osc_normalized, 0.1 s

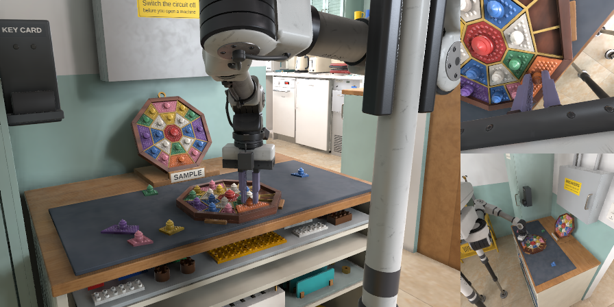R 486 225 50, -1 0 -100, -51 -86 1, 15. Base. Camera -309 513 365, 93 -29 -24, -30 -95 -3

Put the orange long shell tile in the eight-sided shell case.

[0.000, 0.000, -0.018, 0.000, 0.000, 0.000, 0.99, 0.000, 0.000, 0.000]
